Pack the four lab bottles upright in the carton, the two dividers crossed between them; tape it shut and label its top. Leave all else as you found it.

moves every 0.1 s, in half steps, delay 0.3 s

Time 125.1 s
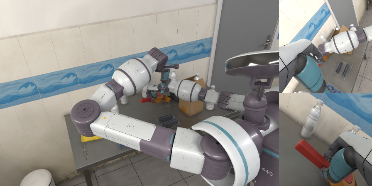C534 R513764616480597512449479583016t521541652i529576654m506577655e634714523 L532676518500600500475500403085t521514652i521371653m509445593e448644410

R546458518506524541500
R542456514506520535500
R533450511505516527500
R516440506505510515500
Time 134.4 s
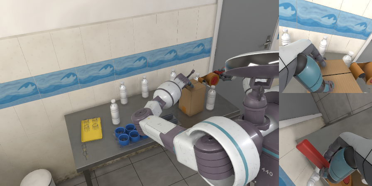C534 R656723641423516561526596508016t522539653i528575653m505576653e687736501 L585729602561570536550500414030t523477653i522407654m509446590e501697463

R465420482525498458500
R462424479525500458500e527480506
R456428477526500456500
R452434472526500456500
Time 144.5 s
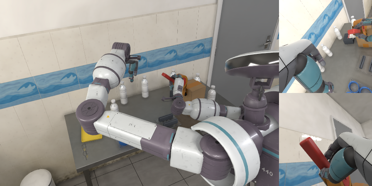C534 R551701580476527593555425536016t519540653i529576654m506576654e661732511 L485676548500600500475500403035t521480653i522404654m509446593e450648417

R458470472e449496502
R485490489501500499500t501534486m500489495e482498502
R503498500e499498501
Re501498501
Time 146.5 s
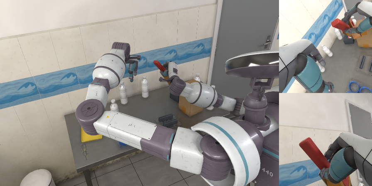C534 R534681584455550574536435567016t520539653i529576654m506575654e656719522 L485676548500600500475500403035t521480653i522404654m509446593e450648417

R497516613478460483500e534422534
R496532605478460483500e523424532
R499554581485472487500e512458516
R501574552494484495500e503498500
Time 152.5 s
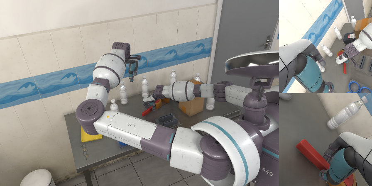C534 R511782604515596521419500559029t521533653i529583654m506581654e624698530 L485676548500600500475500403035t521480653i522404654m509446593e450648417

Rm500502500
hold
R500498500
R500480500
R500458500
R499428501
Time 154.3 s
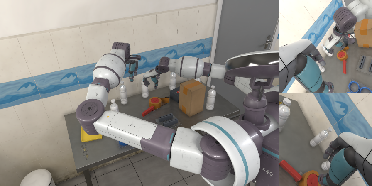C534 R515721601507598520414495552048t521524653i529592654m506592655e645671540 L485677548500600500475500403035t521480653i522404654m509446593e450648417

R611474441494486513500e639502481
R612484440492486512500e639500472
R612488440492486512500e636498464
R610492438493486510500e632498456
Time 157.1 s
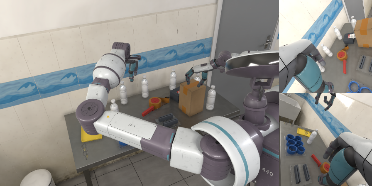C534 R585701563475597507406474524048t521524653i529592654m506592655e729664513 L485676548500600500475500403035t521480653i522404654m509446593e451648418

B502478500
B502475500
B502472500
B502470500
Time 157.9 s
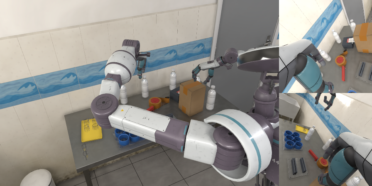C534 R600701574475597507406474524048t521524653i529592654m506592655e746664525 L501676559500600500475500403035t521480653i522404654m509446593e468648429

B503461500
B503461500
B503460500
B503460500
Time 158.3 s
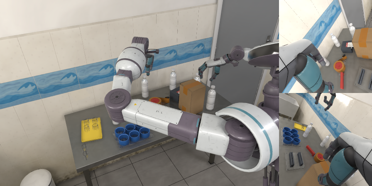C534 R613701583475597507406474524048t521524653i529592654m506592655e759664534 L514676569500600500475500403035t521480653i522404654m509446593e481648438

B503461500
B503463500
B503464500
B503465501
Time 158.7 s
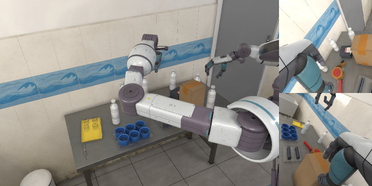C534 R626701591475597507406474524048t521524653i529592654m506592655e769664541 L526676577500600500475500403035t521480653i522404654m509446593e491648446

B502467501
B502470500
B502473499
B502476500
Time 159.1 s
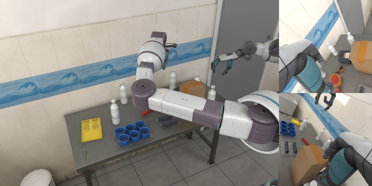C534 R640701601475597507406474524048t521524653i529592654m506592655e785664552 L540676587500600500475500403035t521480653i522404654m509446593e507648456

B502479500
B502482500
B501486500
B501490500
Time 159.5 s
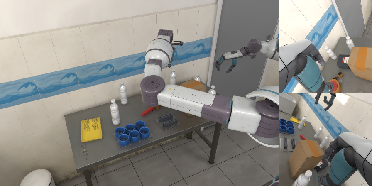C534 R649701608475597507407474524048t521524653i529592654m506592655e793664558 L550676594500600500475500403035t521480653i522404654m509446593e516648463

B500493500
hold
hold
hold
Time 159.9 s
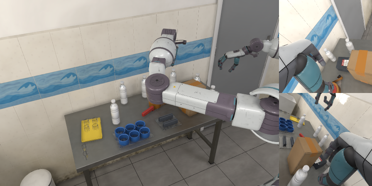C534 R654701611475597506407474524048t521524653i529592654m506592655e797664561 L554676597500600500475500403035t521480653i522404654m509446593e519648466

hold
hold
hold
hold
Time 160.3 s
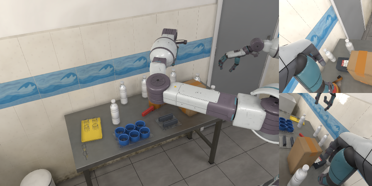C534 R654701611475597507406474524048t521524653i529592654m506592655e797664561 L554676597500600500475500403035t521480653i522404654m509446593e520648465

hold
hold
L510530522491480492500t500498500i500501500
L519560544479462484500t500495500i500504500
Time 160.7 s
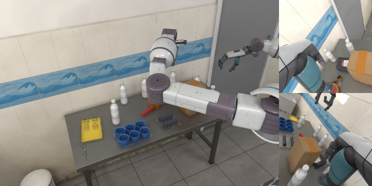C534 R654701611475597507406474524048t521524653i529592654m506592655e798664561 L554676597500600500475500403035t521480653i522404654m509446593e520648466

L522572553475454480500
L519564550476452481500t500496500i500504500
L515556543478452483500t500497500i501504500e532504554
L512554535478452483500t500497500e534504552
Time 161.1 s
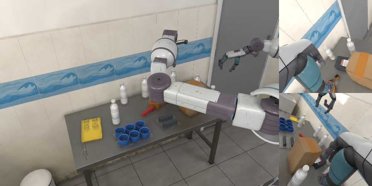C534 R654701611475597507406474524048t521524653i529592654m506592655e798664561 L557684602509599491492492401031t521477653i522406654m509446593e524650474

L511550532478452483500t500497500i501504500e535508551
L514554535476454481500t500497500i500504500e538514551
L514556538476454481500t500496500
L514556538476454481500i500503500
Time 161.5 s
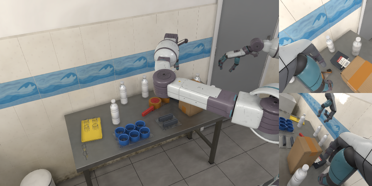C534 R654701611475597507406474524048t521524653i529592654m506592655e798663561 L561696610528594480524473407025t522473653i523410654m509446593e531652486

L513554533478454483500t500496500i500503500
L513554531478454483500t499496500i500503500
L511556526477454484500i500503500
L510564522477454484500t499496500i500503500
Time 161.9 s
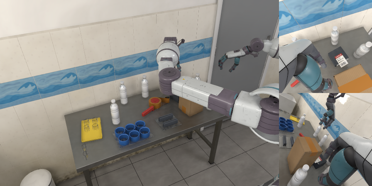C534 R654701612475597507406474524048t521524653i529592654m506592655e798664561 L565707618549584477547453426019t522470653i523414654m509446593e540656496

L507576520479460484500t500496500i500504500e537532531
L505588515482464487500t500496500e534538525
L503594511482466487500t500496500i500504500e532546521
L502594507484466488500t500496500i500504500e532548518
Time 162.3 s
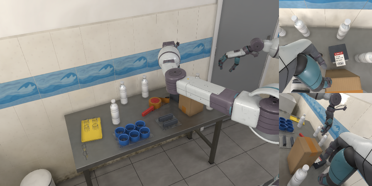C534 R654701611475597507406474524048t521524653i529592654m506592655e798664561 L568719623566573483560435454013t521465653i523418654m509446593e549663505

L502596504484466488500t500496500i500504500e535550518
L503592506484466488500t500496500i500504500e542546519
L502596504482466487500t500496500i500504500e551548525
L503590506484468488500t500496500i500504500e556544527
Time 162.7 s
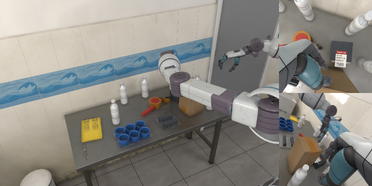C534 R654701611475597507406474524048t521524653i529592654m506592655e798664561 L569739626576564492562424479006t521460653i523422655m509446593e556673509

L502556504490480493500t500496500i501504500e538526518
Lt500496500i501504500e514506505
Lt500496500i501504500
Lt500496500i500504500
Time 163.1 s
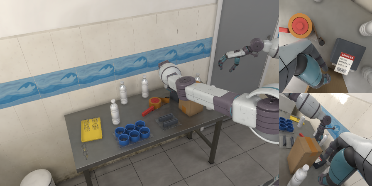C534 R654701611475597507406474524048t521524653i529592654m506592655e798664561 L570758627583556504556417502000t521455653i524427655m509446593e566681515

L503504500500500500500t500496500i500504500
L514514499t499500500
L525524499t500495498i501505498m500500499
L531528496t501488496i502512496m500500496
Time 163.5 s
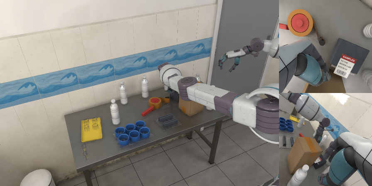C534 R654701611475597507406474524048t521524653i529592654m506592655e798664561 L569758627583556505556417503000t522451653i525432655m509446593e567681515

L529528494t502482494i503517494
L529526492t501489497i502511497m500500496
L528524490t500497499i500502499m500500496
L521514486t500498499i500501499m500500496
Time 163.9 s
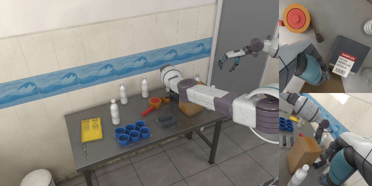C534 R654701611475597507406474524048t521524653i529592654m506592655e798664561 L575763627583556504556417503000t521449653i525434655m509446590e565685513

L518508481m500500496
L513504477
L516504477t499496498i501505498m500499500e468502473
L519506474t498490496i503512496m500500501e469502475
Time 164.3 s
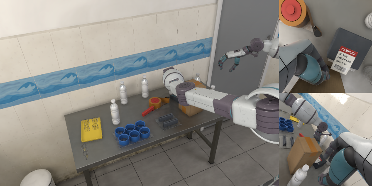C534 R654701611475597507406474524048t521524653i529592654m506592655e798664561 L580767624583556505556417503000t521449653i525433655m509446585e561688509

L520504472t498485494i504517494m500500498e472504474
L520504472i503516494m500500496
L520506472t497489495i501512495
L518506471t495497498i498505498m500500496
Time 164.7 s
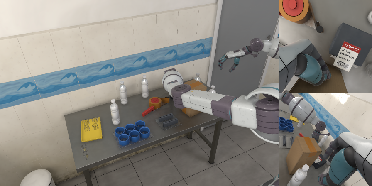C534 R654701611475597506406474524048t521524653i529592654m506592655e798664561 L582767620583556505556417503000t526448652i526433655m509445584e555688504

L519504474500502500500t495502499i498500500m500499497
L512502481t495499498i499502499m500500501
Lt496492496i501509496m500500503
Lt496487495i502515494m500500502
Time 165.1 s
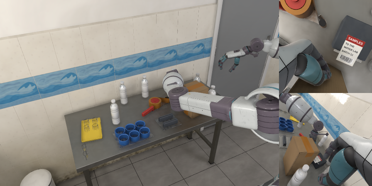C534 R654701611475597506406474524048t521524653i529592654m506592655e798664561 L585768615583556505556417503000t527449652i527433655m509445579e550689499

Lt496488495i502514495m500499500
Lt495492497i501509497m500499497
L500502500t495497498i500505498m500500497
L489502515500498497500t494503499i499499499m500501501
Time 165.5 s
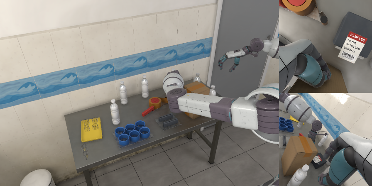C534 R654701611475597507406474524048t521524653i529592654m506592655e798664561 L586768614583556505556417503000t527448650i527433654m509445581e549690499

L477502528501492496500t494514501i498488502m500500507
L473502527504476490500t496521501i497481502m500501512
L474504514508462483500t499517502m500501511
L475506501510456480500t500508501i498492500m500500507e455528443
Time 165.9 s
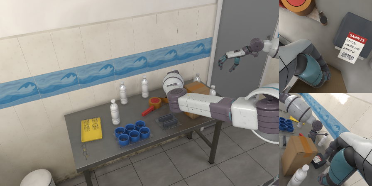C534 R654701611475597507406474524048t521524653i529592654m506592655e798664561 L586768615583555506555417503000t524450650i526433654m509445579e551690500

L476502500512454478500i499499499m500500503e456526438
L476500500510454477500t500499500i499502499e462530438
L480504501510454477500t500498501e468534441
L482508502509454478500e470536440
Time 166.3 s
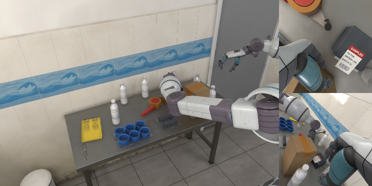C534 R654701611475597507406474524048t521524653i529592654m506592655e798664561 L580768620584544531543410512018t521469652i523415656m509446592e545695491

L482502502509456478500t500498501e475530447
L486502501505472486500
hold
Lt500499500
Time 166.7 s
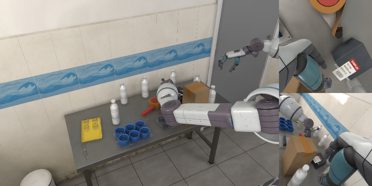C534 R654701611475597507407474524048t521524653i529592654m506592655e798664561 L576768621576530558525405516016t521467653i523416655m509446593e540700482

hold
hold
hold
L509514508
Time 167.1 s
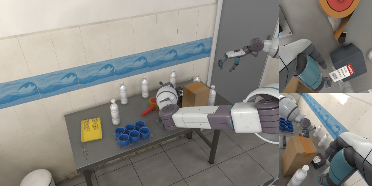C534 R654701611475597507406474524048t521524653i529592654m506592655e798664561 L573768622570524567517403517014t521466653i523417655m509446593e539703478

L518528516
L525532520
L524524522501498501500
L521514522t500499500
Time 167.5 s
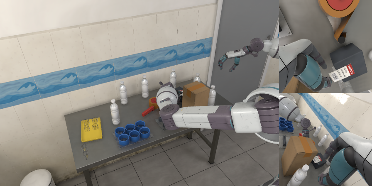C534 R654701611475597507406474524048t521524653i529592654m506592655e798664561 L575770623570524567517403517014t521466653i523417655m509446593e541704480

L521508519
L519502518
L518500516
L512500511
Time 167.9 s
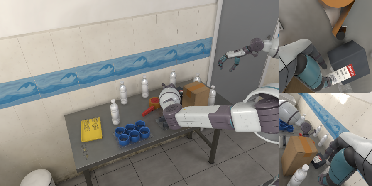C534 R654701611475597507406474524048t521524653i529592654m506592655e798664561 L580775627570524567517403516014t521465653i523417655m509446593e546706484

hold
hold
hold
hold
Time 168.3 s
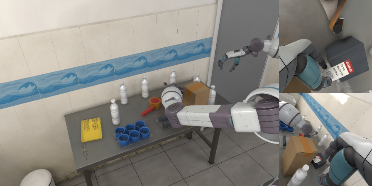C534 R654701611475597507406474524048t521524653i529592654m506592655e798664561 L583775630570524568517403516013t521465653i523417655m509446593e548706487

Ri500501500
Rt519510501i501514501m500506502
Rt550532492i503540496m500525504
Rt564557473i506566479m500567493
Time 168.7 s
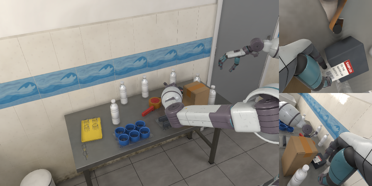C534 R654701611475597507406474524048t521524653i529592654m506592655e798664561 L582775630570524568518403516013t521465653i523417655m509446593e548706486

Rt546574453i506562471m501584474
Rt503576445i505540474m501565469
Rt483552461i503520483
Rt487521484i501507494m500505495
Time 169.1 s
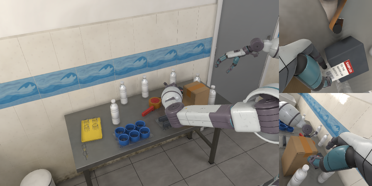C534 R654701611475597507406474524059t590577629i535656638m506657650e798664561 L582775630570524568518403517013t521465653i523417655m509446593e548706486

Rt494502500i501497503m500488510
Rt496490513i502483515m500433528
Rt487482520i503476519m501380498
Rt476476520i503474518m501384447
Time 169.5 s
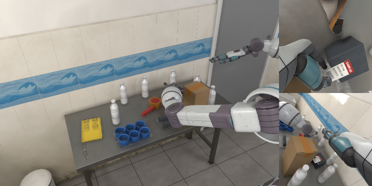C534 R654701611475597507406474524033t577625593i537674624m506683633e798664561 L582775630570524568518403517013t521465653i523417655m509446593e548706486

Rt473480513m500434430
Ri500489506
Rt490496501i499491504
Rt498497500m501500492
